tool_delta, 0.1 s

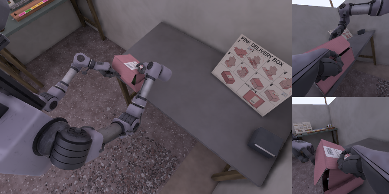R -99 876 628, -65 76 -3, -6 -2 100, 0, tips 32 78 94, 26 110 121, 5 40 64, -11 38 58, -27 36 54. L -291 925 641, 33 91 -25, -94 28 -19, 0, tips 33 -78 95, 26 -109 122, 5 -40 64, -11 -37 59, -27 -36 55. Base. Camera 1810, -6 88 47, 100 6 0

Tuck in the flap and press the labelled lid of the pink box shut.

R500502497500500500500t500500500i499500500m500500500r500500501l500500500 L493484492502498498500t501500500i501498499m500500500r500500500l500500500 B500500500
